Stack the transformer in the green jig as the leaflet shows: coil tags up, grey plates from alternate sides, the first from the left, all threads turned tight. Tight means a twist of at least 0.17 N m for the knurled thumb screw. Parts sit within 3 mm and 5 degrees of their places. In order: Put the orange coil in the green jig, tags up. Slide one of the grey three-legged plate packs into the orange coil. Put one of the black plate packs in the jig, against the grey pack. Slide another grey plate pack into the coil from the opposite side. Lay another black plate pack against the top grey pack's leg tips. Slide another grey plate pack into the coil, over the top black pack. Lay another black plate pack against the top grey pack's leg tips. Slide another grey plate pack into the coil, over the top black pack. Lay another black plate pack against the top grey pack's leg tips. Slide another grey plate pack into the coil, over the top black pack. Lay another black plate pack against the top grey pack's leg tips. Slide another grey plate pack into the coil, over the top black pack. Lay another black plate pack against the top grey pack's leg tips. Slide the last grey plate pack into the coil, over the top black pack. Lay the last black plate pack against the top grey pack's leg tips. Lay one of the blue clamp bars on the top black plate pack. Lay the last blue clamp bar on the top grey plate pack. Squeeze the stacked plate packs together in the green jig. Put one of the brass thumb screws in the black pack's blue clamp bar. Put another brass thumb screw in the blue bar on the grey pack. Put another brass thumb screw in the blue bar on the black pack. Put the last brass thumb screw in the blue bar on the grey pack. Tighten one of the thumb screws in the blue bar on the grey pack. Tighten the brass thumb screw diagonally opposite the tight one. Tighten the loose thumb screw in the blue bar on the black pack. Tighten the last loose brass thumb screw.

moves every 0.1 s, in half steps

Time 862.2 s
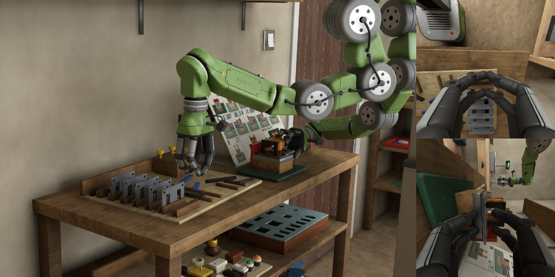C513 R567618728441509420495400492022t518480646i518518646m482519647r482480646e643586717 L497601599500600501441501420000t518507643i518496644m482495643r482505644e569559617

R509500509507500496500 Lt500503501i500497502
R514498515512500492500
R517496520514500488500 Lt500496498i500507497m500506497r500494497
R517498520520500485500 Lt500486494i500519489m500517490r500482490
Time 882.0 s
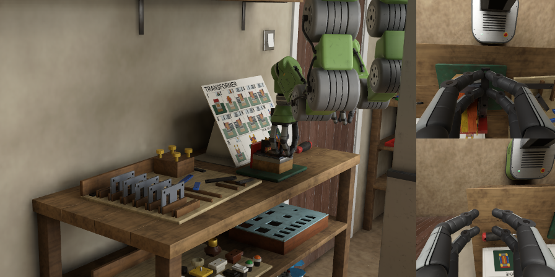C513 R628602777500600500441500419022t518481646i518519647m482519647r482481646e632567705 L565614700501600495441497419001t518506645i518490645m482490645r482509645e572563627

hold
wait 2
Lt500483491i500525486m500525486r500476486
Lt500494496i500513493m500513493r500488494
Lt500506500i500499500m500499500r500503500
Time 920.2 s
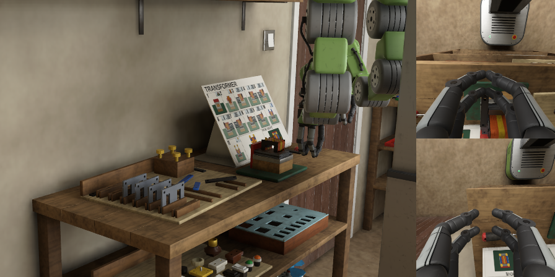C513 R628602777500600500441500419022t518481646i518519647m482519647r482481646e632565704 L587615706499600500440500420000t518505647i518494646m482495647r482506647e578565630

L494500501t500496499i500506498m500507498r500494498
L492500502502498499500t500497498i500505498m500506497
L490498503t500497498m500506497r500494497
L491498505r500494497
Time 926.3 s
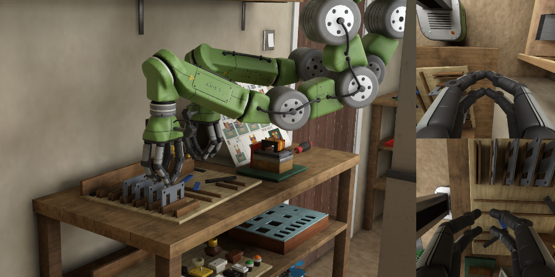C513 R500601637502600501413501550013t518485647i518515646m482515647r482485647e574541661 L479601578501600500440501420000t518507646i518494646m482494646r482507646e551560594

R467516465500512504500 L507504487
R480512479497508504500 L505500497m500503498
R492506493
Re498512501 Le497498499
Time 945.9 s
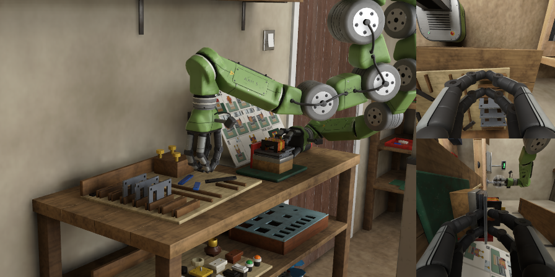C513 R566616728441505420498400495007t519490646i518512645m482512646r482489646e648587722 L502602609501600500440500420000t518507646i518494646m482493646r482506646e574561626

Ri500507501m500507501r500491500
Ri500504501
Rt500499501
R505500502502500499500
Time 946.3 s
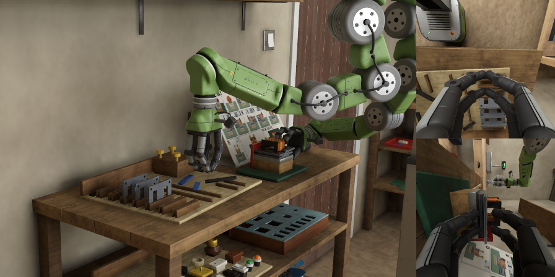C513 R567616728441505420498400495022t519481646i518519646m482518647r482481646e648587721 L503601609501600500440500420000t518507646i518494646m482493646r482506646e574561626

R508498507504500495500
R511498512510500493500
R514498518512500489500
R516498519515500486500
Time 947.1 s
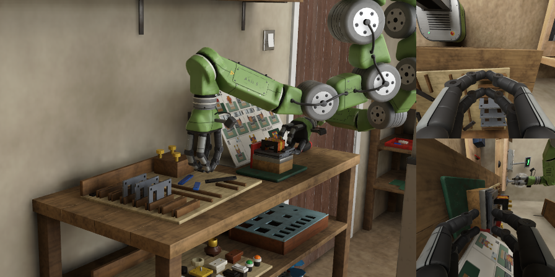C513 R571617734444535425479406472022t519481647i518519647m482518647r482481646e651585719 L503601609501600500440500420000t518507646i518494646m482493646r482506646e574561626

R504504503527500482500
R504502503526500480500
R503500501525498483500
R501502497520498485500
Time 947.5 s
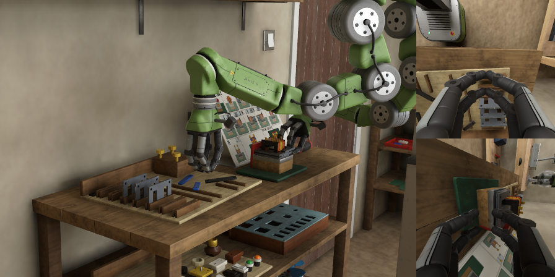C513 R572618735451556434466417455022t519481647i518519647m482518647r482481646e651584717 L503601609501600500440500420000t518507646i518494646m482493646r482506646e574561626

R497502495514500488500
R495500489510500493500
R494498488505500497500
R494500488502500499500
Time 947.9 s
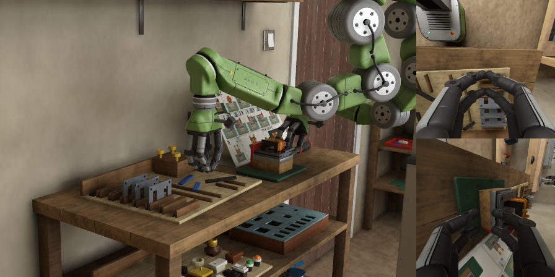C513 R570619733455565439461424448021t519481647i518519646m482518647r482481646e652584716 L502602609501600500440500420000t518507646i518494646m482493646r482506646e574561626

R494500488
R494498488
R495498489
R496500493
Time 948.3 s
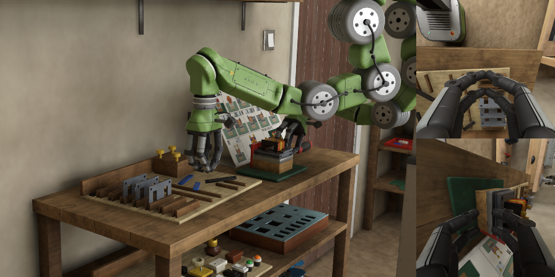C513 R568619731455565439461424448021t519481647i518519646m482518647r482481646e652584715 L503601609501600500440500420000t518507646i518494646m482493646r482506646e574561626

R497500495
hold
R502498499
hold
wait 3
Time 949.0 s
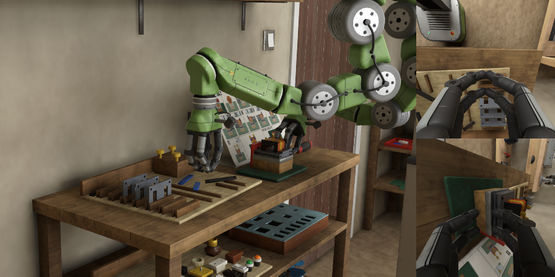C513 R568619730455565439461424448021t519481647i518519646m482518647r482481646e652584715 L502602609501600500440500420000t518507646i518494646m482493646r482506646e574561626

R501500497
hold
R501498497
R499498498
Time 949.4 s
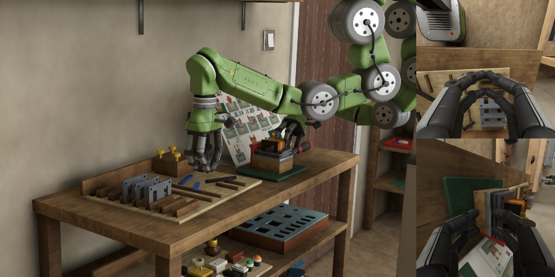C513 R568619730455565439461424448021t519481647i518518646m482518647r482481646e652584715 L503601609501600500440500420000t518507646i518494646m482493646r482506646e574561626

R499498498
hold
Ri500501500
R502500499
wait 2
R506494504m500501500e500484500 L496500509500502500500i500503499
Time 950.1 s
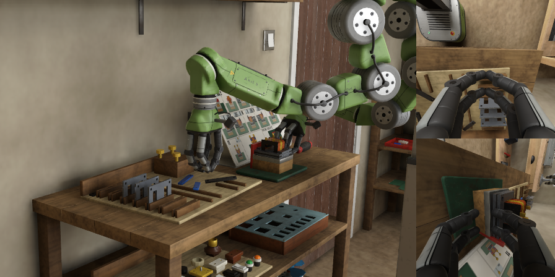C513 R567619729455565439461424448021t519481647i518519646m482518647r482481646e652584715 L503601609501600500440500420000t518507646i518494646m482493646r482506646e574561626

R510490511e501482502 L486502521500506500500t500503499i500498499m500499499r500502499
R517486525504500498500e498488505 L473504534500512500500t500511500i500490500m500490500r500511500
R525482536505500497500e494494510 L461508547500516500500t500515501i500484501m500484501r500516501
R533478555506500495500 L450506560501520502500
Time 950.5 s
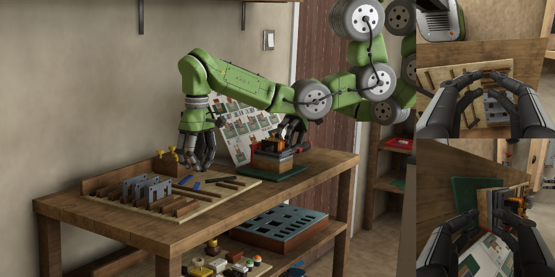C513 R571616735455566440461425447022t519481647i518519646m482519647r482481646e651581716 L496603616501600499434501425016t518517646i518485646m482485646r482515646e569560627

R540480569512500492500 L443508568501522502500i500493501m500492501
R544480581514500488500 L441508569501524502500t500501500i500498500m500498500r500502500
R547482588518500486500 L442508570501524502500
R549484592520498485500 L442510570501524502500t500499500m500501500r500499500
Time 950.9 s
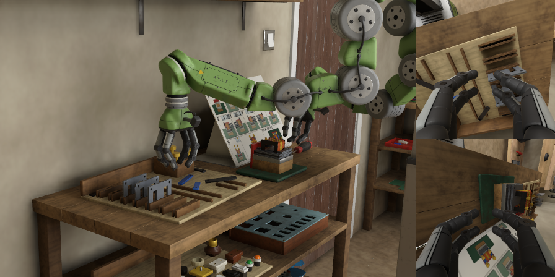C513 R580612752460575448455434440022t519481647i518519646m482519647r482481646e649576723 L483605632502600500422501438028t518522647i518479647m482478647r482522647e557559632

R552486588520498485500e488460538 L441510569502524504500i500501500e472500515
R557486585520500485500 L441510569500522504500t500499500r500499500e445494528
R563484583520500485500 L441514569499522503500m500501500
R567486578519500484500 L441520569501524502500r500499500
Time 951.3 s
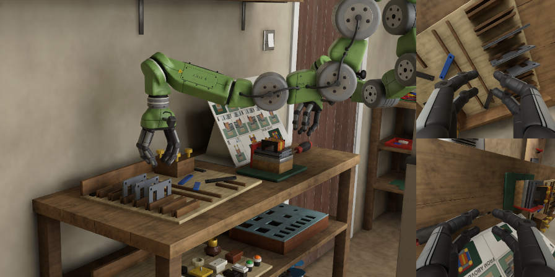C513 R592609772468585459449448431022t519481647i518519646m482519647r482481646e647569730 L469609647501600499412501453026t518521647i518479647m482479647r482521647e544556638

R574484574519500484500 L443524565502524504500t500499500m500501500r500499500
R579486567520500485500 L454528555502520504500
R583486561520500485500 L464528543502518504500
R589486555520500485500 L476522528502512504500
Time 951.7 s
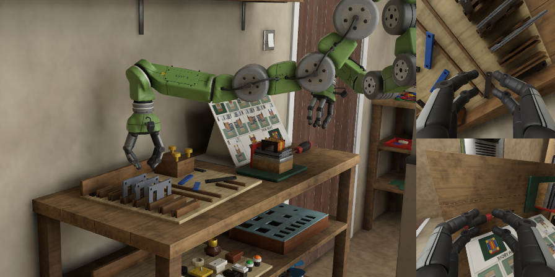C513 R609607787478593471444463426022t519481647i518519646m482519647r482481646e649563734 L458615660501600500405501468025t518520647i518480647m482480647r482520647e533552644

R594486551521498485500 L488516515502508504500
R594486546519498484500 L496508505
R594486544519500484500 L500502500
R595488541520500485500
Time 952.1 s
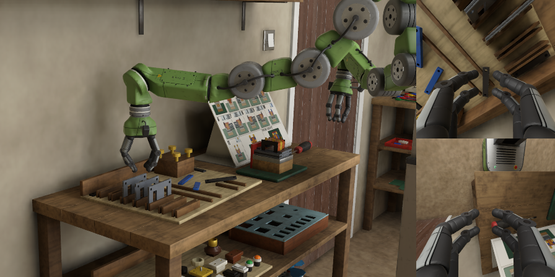C513 R629604799488598485441481421022t519481647i518519646m482519647r482481646e652562735 L456617662500600500404500471025t518520647i518480647m482480647r482520647e532551645

R594490539520500485500
R585490535518500486500
R572490531514500488500
R554492522511500490500
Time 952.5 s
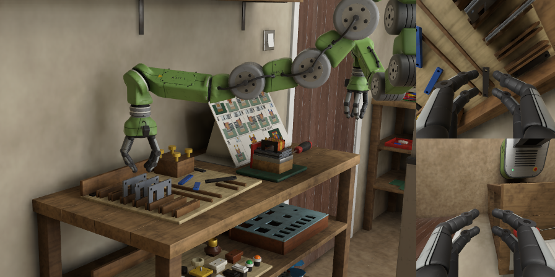C513 R648602807497600497440496420022t519481647i518519646m482519647r482481646e655565736 L456617662500600500404500471025t518520647i518480647m482480647r482520647e532551645

R536494513507500492500
R516498505
R504498500502500499500
hold
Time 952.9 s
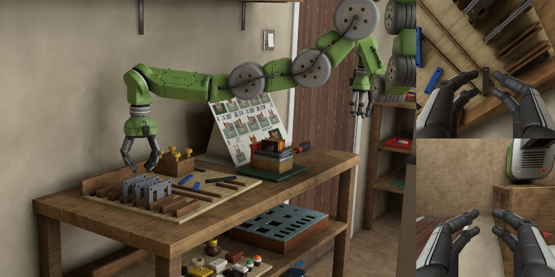C513 R652601809500600500440500420022t519481647i518519646m482519647r482481646e656567737 L456617662500600500404500471025t518520647i518480647m482480647r482520647e532551645

hold
R502500499
hold
L503496501498496501500
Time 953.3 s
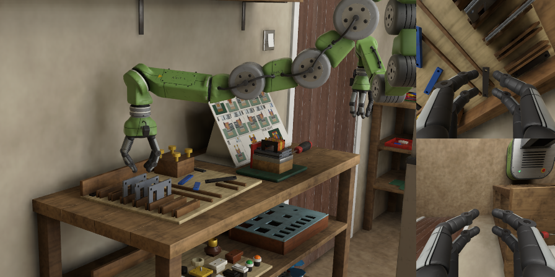C513 R652601809500600500440500420022t519481647i518519646m482519647r482481646e656567737 L456617662500600500404500470025t518520647i518480647m482480647r482520647e532551645

L504492500497488499500
L509488500497474499500
L513484503496458500500
L518482504495446498500
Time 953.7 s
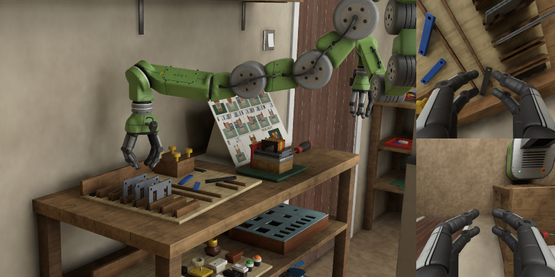C513 R652601809500600500440500420022t519481647i518519646m482519647r482481646e656567737 L458615662501600497415499448025t518520647i518480647m482480647r482520647e533550646

L525482505494436496500
L529484508492428497500
L532488506491426496500
L532490506491428496500
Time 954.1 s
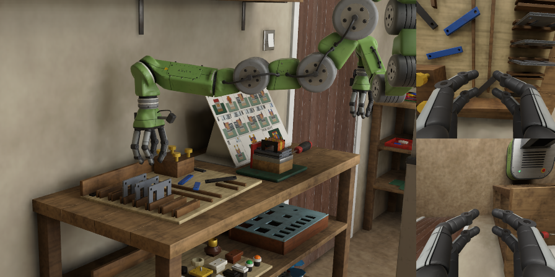C513 R652601809500600500440500420022t519481647i518519646m482519647r482481646e656567737 L464612664506600493454496411025t518520647i518480647m482480647r482520647e535548648

L533494508492428497500
L535496507492426497500
L534496505494426496500
L532496506494428496500e508496503
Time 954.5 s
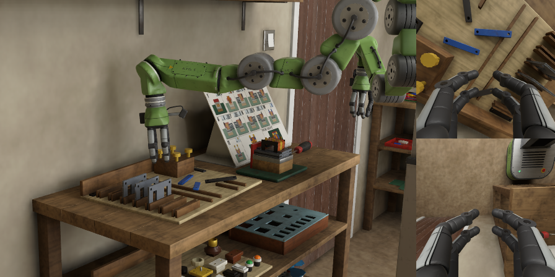C513 R652601809500600500440500420022t519481647i518519646m482519647r482481646e656567737 L471611666511599492508491401025t518520647i518480647m482480647r482520647e538545649

L533498508492426497500e508504503
L535498507491426496500e510504502
L535500507493428495500e511502499
L532500506494428496500e513504498
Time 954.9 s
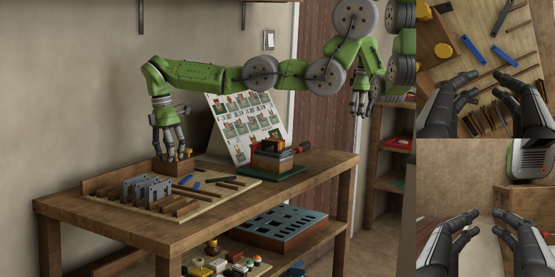C513 R652601809500600500440500420022t519481647i518519646m482519647r482481646e656567737 L479611668518598494559485420025t518520647i518480647m482480647r482520647e541546649

L534500505492426497500
L534500505492426497500e518506495
Re499502503 L534500505492428497500e520508494
L534502505491428496500
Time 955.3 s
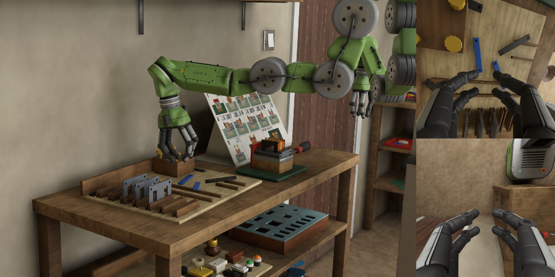C513 R652601809500600500440500420022t519481647i518519646m482519647r482481646e656567737 L486611669521598499591480465025t518520647i518480647m482480647r482520647e546547647

L534502505493426495500e523506493
L534502505494426496500
L534504505492426497500
L534504505492428497500e531508491
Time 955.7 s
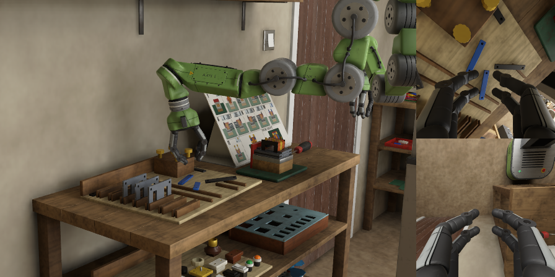C513 R652601809500600500440500420022t519481647i518519646m482519647r482481646e656567737 L493612671522597506595478521025t518520647i518480647m482480647r482520647e553548645

L534504505492428497500e534514492
L534504505492428497500
L535506507494428496500
L534508505494426496500e537512490
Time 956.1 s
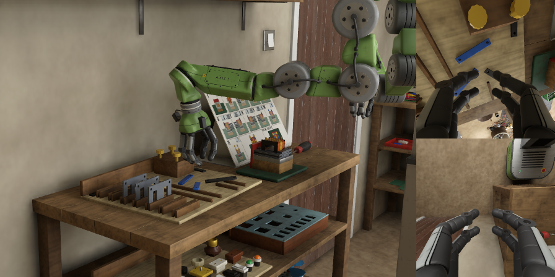C513 R652601809500600500440500420022t519481647i518519646m482519647r482481646e656567737 L500613673519598511574478564025t518520647i518480647m482480647r482520647e562549643

L532510506492426497500e538524492
L531512504491428496500e538530492
L531516504491428496500
L525518505494432496500
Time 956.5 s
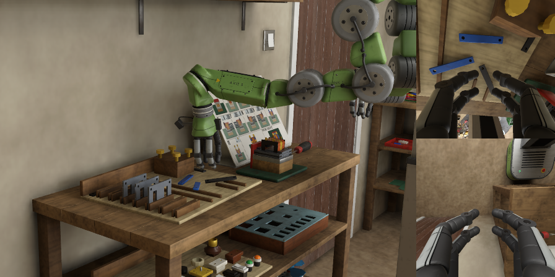C513 R652601809500600500440500420022t519481647i518519646m482519647r482481646e656567737 L507617674513598514521483596025t518520647i518480647m482480647r482520647e571555641

L520516503495440498500
L513514500495454498500
L509512500497468499500
L504508500499482498500
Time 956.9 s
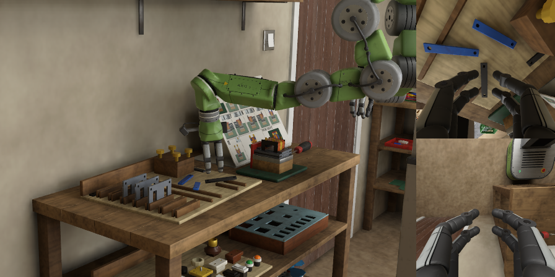C513 R652601809500600500440500420022t519481647i518519646m482519647r482481646e656567737 L510620675510598515490486598025t518520647i518480647m482480647r482520647e576555639

L502502499
L501500497500500500500
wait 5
L501500497
hold
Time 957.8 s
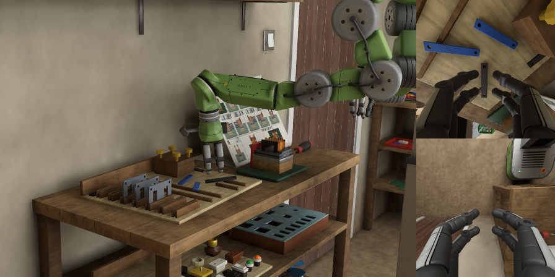C513 R652601809500600500440500420022t519481647i518519646m482519647r482481646e656567737 L509620675510598515489486598025t518520647i518480647m482480647r482520647e576555639

L501500497
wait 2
L500504500t500498500i500503500m500503500r500497500
L500508500502498499500t500495498i500508497m500507498r500493498
L502514499504498500500t500498500i500502500m500502500r500498500e501516497
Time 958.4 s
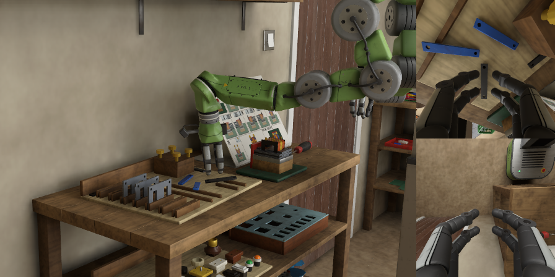C513 R652601809500600500440500420022t519481647i518519646m482519647r482481646e656567737 L509621675510598515488486598019t518518646i518483646m482483646r482517646e575555639

L502518499504498500500t500495499i500507498m500506498r500494498
L504522498504498498500t500501501i500498501m500498501r500502501
L502522499r500502501
L502520499503500501500
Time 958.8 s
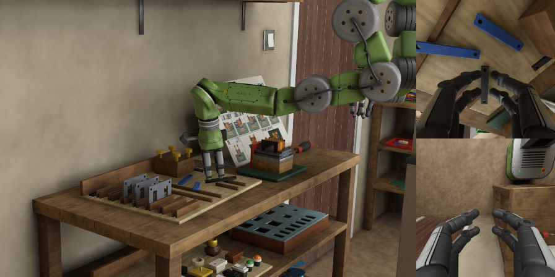C513 R652601809500600500440500420022t519481647i518519646m482519647r482481646e656567737 L510625675511598518487484598015t518516646i518485646m482485646r482516646e576558639

L502516499
L501512497
L499504498
L502502499
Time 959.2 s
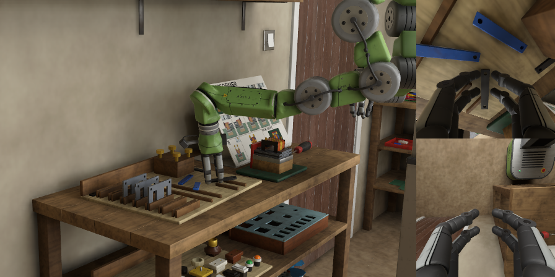C513 R652601809500600500440500420022t519481647i518519646m482519647r482481646e656567737 L509628675510598519487483598018t518517647i518483646m482483647r482517647e576559639

L502502499
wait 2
Lt500495500i500504501m500505500r500495500
hold
Lt500495500i500504500m500505500r500495500
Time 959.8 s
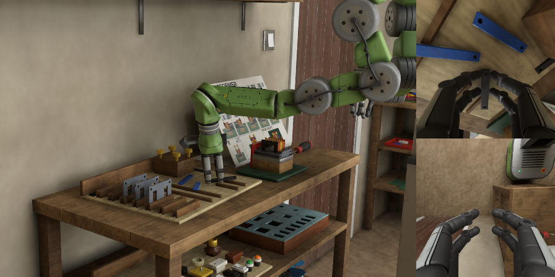C513 R652601809500600500440500420022t519481647i518519646m482519647r482481646e656567737 L509628675510598519487483598012t518514647i518486647m482485647r482514647e576559639

Lt500495500i500505500m500501500r500495500
Lt500495500i500502500r500499500
Lt500495500i500499500
Lt500495500i500499500
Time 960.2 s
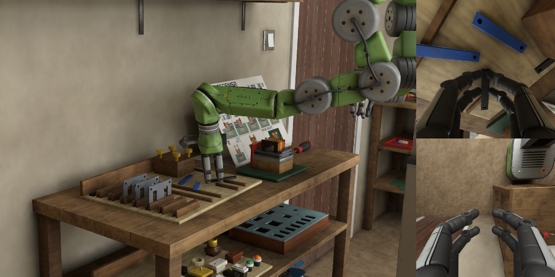C513 R652601809500600500440500420022t519481647i518519646m482519647r482481646e656567737 L509628675510598519487483598005t518508647i518487647m482486647r482513647e576559639

Lt500494497i500510496m500510496r500489496
hold
Lt500495497i500511497m500510497
Li500510497m500509497r500491496
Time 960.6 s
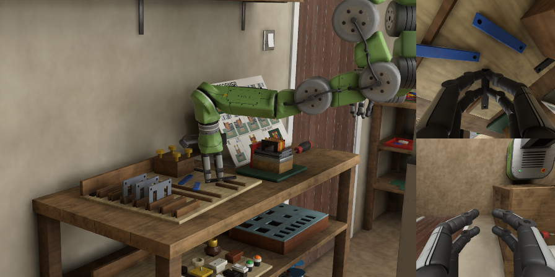C513 R653601809500600500440500420022t519481647i518519646m482519647r482481646e656567737 L509628675510598519487482598001t518507646i518490646m482490645r482510646e576559639

Lt500493497i500511496m500509497r500489496
Li500512495m500510496r500488495
Lt500491496i500513494m500512495r500486494
L504504498i500514494m500513495r500485494
L503502496t500489495i500516493m500514494r500484493
Li500517492m500516493r500483492
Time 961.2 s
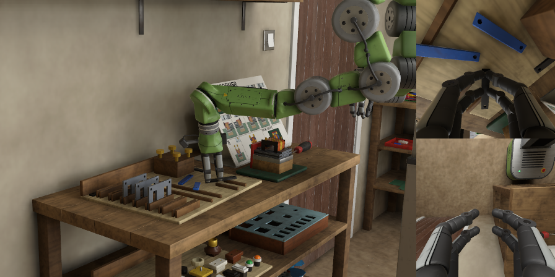C513 R652601809500600500440500420022t519481647i518519646m482519647r482481646e656567737 L509628675510598519487483598000t519507646i518491646m482490646r482510646e576559639

Lt500488494i500518491m500517492r500481491
Lt500487493i500519490m500518491r500480490
Lt500486493i500521490m500519491r500479490
Lt500485492i500522489m500520490r500478488
Lt500484492i500523488m500521489r500476488
Lt500483491i500524487m500523488r500475487
Lt500482490i500525486m500524487r500474486
Li500526485m500525486r500473485
Lt500481489i500527484m500526485r500472484
Lt500480489i500529484m500527485r500471483
L502500499t500479488i500530483m500528484r500470482
Re500498500 L502494499t500478487i500531481m500529483r500468481e500506500
